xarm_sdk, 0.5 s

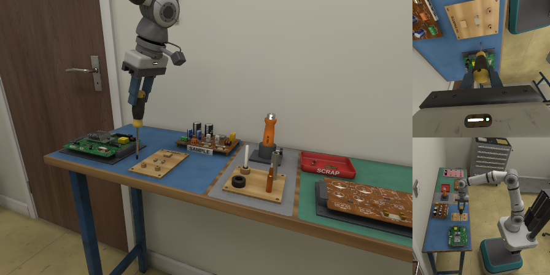R 555 -115 181, 6 35 -93, -99 17 0, 34. Base. Camera 11 -457 294, 91 26 -33, 28 -96 2
arm.set_servo_cartesian([554.6, -115.5, 181.0, -180.0, 21.1, -99.7])
arm.set_gripper_position(260)
base.move(0.0, 0.0, 0.0)

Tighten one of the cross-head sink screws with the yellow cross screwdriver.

arm.set_servo_cartesian([556.5, -104.7, 170.1, -180.0, 2.6, -99.7])
arm.set_gripper_position(236)
base.move(0.2, 0.0, 0.0)
